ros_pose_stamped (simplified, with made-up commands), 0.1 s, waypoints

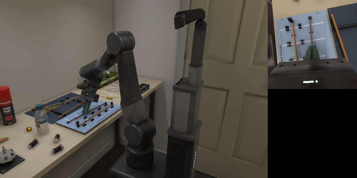R 456 -53 27, 6 48 -87, 99 -12 0, 4. Base. Camera -333 798 617, 44 -82 -37, -88 -48 1
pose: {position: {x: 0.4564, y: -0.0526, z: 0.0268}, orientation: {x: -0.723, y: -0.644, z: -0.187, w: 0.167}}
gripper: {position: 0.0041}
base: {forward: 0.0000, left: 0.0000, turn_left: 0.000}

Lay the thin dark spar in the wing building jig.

pose: {position: {x: 0.4558, y: -0.0524, z: 0.0244}, orientation: {x: -0.720, y: -0.647, z: -0.186, w: 0.169}}
gripper: {position: 0.0002}
base: {forward: 0.0001, left: 0.0003, turn_left: 0.000}
